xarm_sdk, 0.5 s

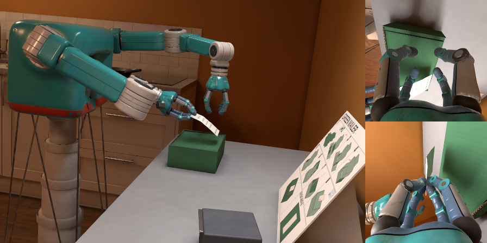R 474 -53 167, 94 1 -34, -24 73 -64, 0, tips 0 -6 124, 7 0 123, 0 7 123, -7 0 123. L 549 62 170, -1 1 -100, 66 75 1, 42, tips 0 28 123, 28 0 123, 0 -28 123, -28 0 123. Base. Camera 547 -1447 433, -7 98 -21, 99 9 9
right.set_servo_cartesian([473.8, -53.0, 166.9, -118.1, 43.8, -109.4])
right.set_gripper_position(0)
right.move_thumb(0.0, -6.0, 123.9)
right.move_index(6.9, 0.0, 123.3)
right.move_middle(0.0, 6.9, 123.4)
right.move_ring(-6.9, 0.0, 122.8)
left.set_servo_cartesian([549.1, 61.7, 169.6, 179.6, -0.8, 138.8])
left.set_gripper_position(283)
left.move_thumb(0.0, 27.6, 123.2)
left.move_index(27.9, 0.0, 123.2)
left.move_middle(0.0, -27.8, 122.9)
left.move_ring(-27.8, 0.0, 123.2)
base.move(0.0, 0.0, 0.0)

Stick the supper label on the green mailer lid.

right.set_servo_cartesian([474.2, -31.7, 145.1, -123.2, 42.5, -113.5])
right.move_thumb(0.0, 5.8, 117.1)
right.move_index(-6.1, -4.0, 115.4)
right.move_middle(-2.0, -5.2, 116.4)
right.move_ring(6.7, 0.0, 114.2)
left.set_servo_cartesian([549.2, 61.6, 169.5, 179.7, -0.8, 138.8])
left.set_gripper_position(284)
left.move_thumb(0.0, 27.3, 123.1)
left.move_index(27.8, 0.0, 123.3)
left.move_middle(0.0, -28.2, 123.3)
left.move_ring(-27.3, 0.0, 123.2)
base.move(0.2, 0.0, 0.0)
